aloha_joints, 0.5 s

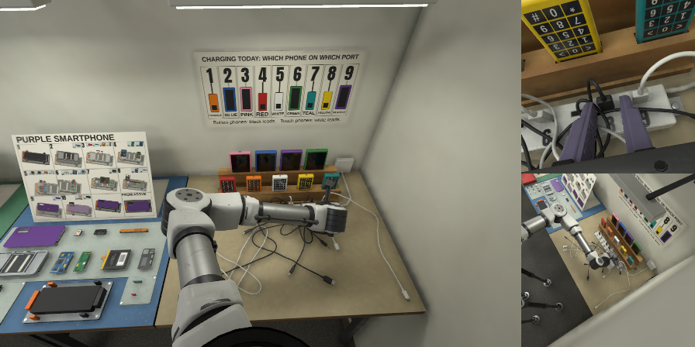R joints -27 77 113 108 -21 -75 -100, 783 -208 47, 73 -1 -68, 0 -100 1, 25. Torso joints 688. Base. Head -3 44. Camera 251 -4 724, 72 -3 -69, -5 -100 0
[-0.480, 1.347, 1.966, 1.885, -0.371, -1.315, -1.746, 0.23, 0.688, 0.000, 0.000, 0.000, -0.047, 0.767]

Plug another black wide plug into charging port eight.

[-0.492, 1.354, 1.957, 1.914, -0.388, -1.333, -1.740, 0.27, 0.688, 0.000, 0.000, 0.000, -0.047, 0.767]
